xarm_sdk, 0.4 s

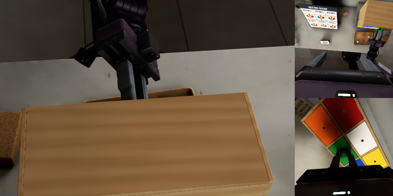R 601 -21 211, 100 0 0, 0 52 -86, 24. L 499 247 483, 0 0 -100, 0 -100 0, 110. Camera 1000 -68 754, -60 10 -79, 11 99 4
right.set_servo_cartesian([600.8, -20.6, 210.7, -89.9, 31.0, -89.9])
right.set_gripper_position(184)
left.set_servo_cartesian([499.0, 246.5, 483.3, 179.9, 0.1, 0.0])
left.set_gripper_position(850)

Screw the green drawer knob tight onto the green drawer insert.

right.set_servo_cartesian([602.6, -20.1, 211.6, -88.7, 82.8, -88.7])
right.set_gripper_position(155)
left.set_servo_cartesian([499.6, 246.7, 483.1, 180.0, 0.0, 0.0])
